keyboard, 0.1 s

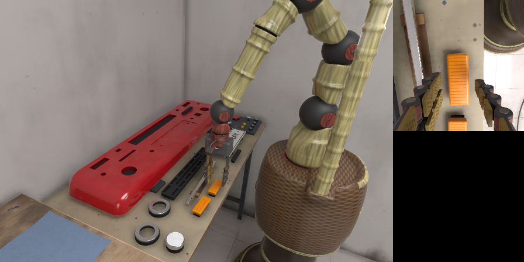R 97 612 795, 0 100 0, 90 0 -43, 48. Base. Camera 1471, 2 46 89, 100 -3 0

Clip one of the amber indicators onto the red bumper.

> f4
